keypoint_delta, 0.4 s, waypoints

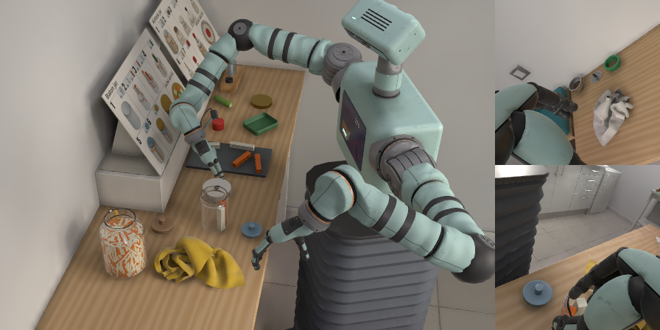R -59 1217 1529, 42 90 10, 25 -1 -97, 13, tips 13 21 105, 13 57 106, 5 37 62. L 82 950 923, 0 100 0, 98 0 18, 81, tips 13 10 103, 18 -89 104, 3 -90 105. Base. Camera 1383, 1 61 79, 100 -2 0

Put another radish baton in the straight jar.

R542503648470513483457513472t500499500i500501500m500500500 L500499502501500499501500499 B500500500
